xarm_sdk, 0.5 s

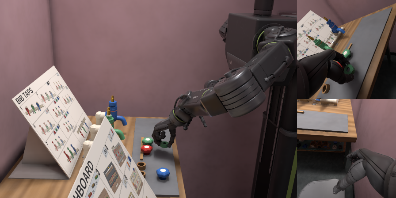R 207 -198 -24, -3 54 -84, 84 -44 -31, 81, tips 13 -10 103, 18 89 104, 3 90 105, -11 90 102, -24 88 86. L 399 97 46, 0 0 -100, -82 57 0, 24, tips 13 -20 104, 20 -58 105, 6 -57 105, -8 -35 48, -18 -34 43. Camera 573 1100 570, -11 -94 -33, -99 10 3
right.set_servo_cartesian([207.1, -197.5, -24.5, -159.7, -26.1, 52.8])
right.set_gripper_position(850)
right.move_thumb(12.6, -10.4, 103.3)
right.move_index(17.7, 89.0, 104.3)
right.move_middle(3.3, 89.6, 105.3)
right.move_ring(-10.5, 89.9, 102.2)
right.move_little(-23.7, 87.8, 85.8)
left.set_servo_cartesian([398.5, 97.0, 45.8, 179.8, -0.1, -125.0])
left.set_gripper_position(256)
left.move_thumb(12.8, -20.4, 104.4)
left.move_index(19.9, -57.7, 105.4)
left.move_middle(5.5, -56.8, 104.9)
left.move_ring(-8.1, -34.6, 47.9)
left.move_little(-17.9, -33.8, 43.4)

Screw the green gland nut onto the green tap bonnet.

left.set_servo_cartesian([442.8, 84.4, 104.4, 179.8, -0.1, -119.5])
left.set_gripper_position(97)
left.move_thumb(14.8, -32.4, 101.4)
left.move_index(19.0, -51.6, 104.1)
left.move_middle(5.4, -50.7, 102.8)
left.move_ring(-8.2, -34.8, 47.7)
left.move_little(-17.9, -34.9, 42.4)
